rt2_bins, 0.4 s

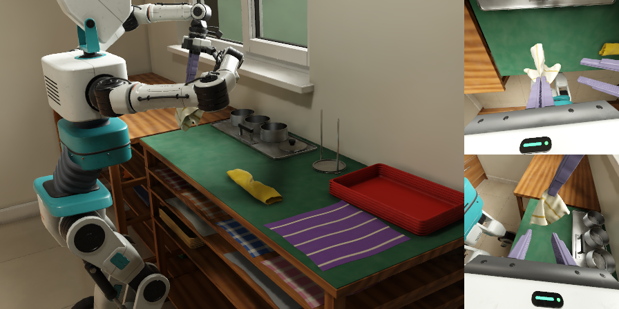R 434 -70 217, -4 73 -68, 100 5 0, 53. L 442 61 261, -27 -1 -96, 6 -100 0, 2. Base. Camera -401 -1705 702, 46 81 -35, 86 -51 -5

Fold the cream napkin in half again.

0 128 131 129 130 130 134 155 129 128 128 128 128 100 246 128 128 128
